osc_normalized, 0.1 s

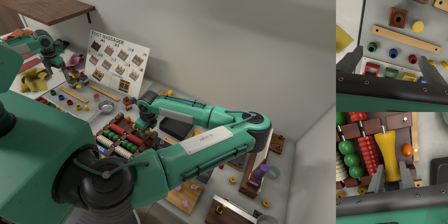R 436 -129 69, 1 12 -99, 99 -14 0, 29. L 534 456 127, 0 0 -100, 0 -100 0, 110. Base. Camera -32 -397 780, 65 23 -73, 39 -92 6

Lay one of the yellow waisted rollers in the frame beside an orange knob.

[-0.001, -0.001, -0.013, 0.000, 0.000, 0.000, 0.99, 0.000, 0.000, 0.000, 0.000, 0.000, 0.000, -1.00, 0.000, 0.000, 0.000]
